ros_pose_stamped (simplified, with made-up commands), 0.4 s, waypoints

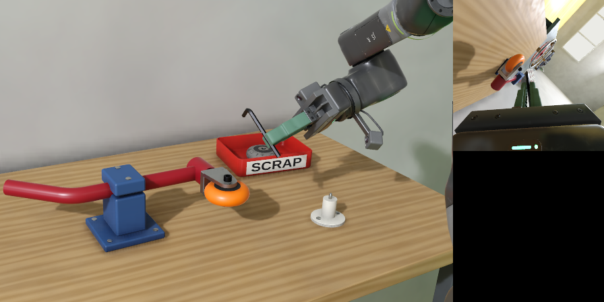R 501 34 161, -5 94 -34, -75 19 63, 6. Base. Camera -215 488 476, 82 -43 -37, -45 -89 4
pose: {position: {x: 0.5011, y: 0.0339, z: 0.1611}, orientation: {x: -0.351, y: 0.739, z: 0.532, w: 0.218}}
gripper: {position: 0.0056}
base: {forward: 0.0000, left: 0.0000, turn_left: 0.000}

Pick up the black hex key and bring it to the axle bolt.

pose: {position: {x: 0.4536, y: 0.0890, z: 0.1609}, orientation: {x: -0.063, y: 0.725, z: 0.685, w: 0.045}}
gripper: {position: 0.0003}
base: {forward: 0.0000, left: 0.0001, turn_left: 0.000}
